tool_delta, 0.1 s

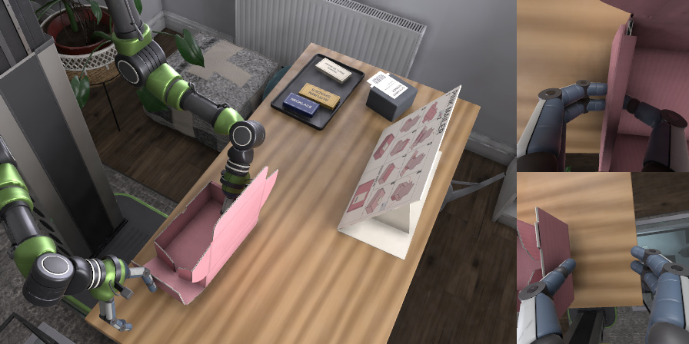R -238 1005 373, 39 91 -15, -53 9 -84, 79, tips 0 -48 146, 12 47 147, -12 48 147. L -17 1083 684, 9 99 -6, -55 0 -84, 4, tips 0 20 129, 12 -2 128, -12 -2 127. Base. Camera 1900, 3 80 60, 100 -3 0

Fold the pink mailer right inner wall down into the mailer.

R507458491501500500501t500499500i500500500m500500500 L500500502500499500496t500486493i500507497m500513488
